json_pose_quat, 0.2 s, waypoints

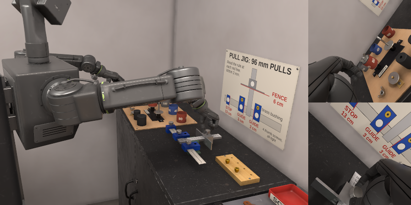R 648 -173 90, -1 -1 -100, 95 -31 -1, 9, tips 11 24 105, 14 53 105, 6 38 58, -8 34 53, -17 34 47. L 513 379 161, 32 12 -94, -90 36 -26, 53, tips 12 -6 104, 20 -72 105, 5 -72 106, -8 -34 56, -18 -33 50. Base. Camera -132 -866 561, 55 77 -33, 81 -58 2
{"right": {"position": [0.648, -0.173, 0.090], "rotation": [0.001, 0.808, 0.589, -0.007], "gripper": 0.009, "thumb": [0.011, 0.024, 0.105], "index": [0.014, 0.053, 0.105], "middle": [0.006, 0.038, 0.058], "ring": [-0.008, 0.034, 0.053], "little": [-0.017, 0.034, 0.047]}, "left": {"position": [0.513, 0.379, 0.161], "rotation": [0.168, -0.565, 0.807, -0.044], "gripper": 0.053, "thumb": [0.012, -0.006, 0.104], "index": [0.020, -0.072, 0.105], "middle": [0.005, -0.072, 0.106], "ring": [-0.008, -0.034, 0.056], "little": [-0.018, -0.033, 0.050]}, "base": [0.000, 0.000, 0.000]}

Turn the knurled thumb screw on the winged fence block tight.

{"right": {"position": [0.648, -0.173, 0.091], "rotation": [0.003, 0.806, 0.592, -0.002], "gripper": 0.016, "thumb": [0.011, 0.020, 0.105], "index": [0.015, 0.058, 0.105], "middle": [0.006, 0.038, 0.057], "little": [-0.018, 0.034, 0.046]}, "left": {"gripper": 0.054, "thumb": [0.012, -0.005, 0.105], "little": [-0.018, -0.033, 0.049]}}
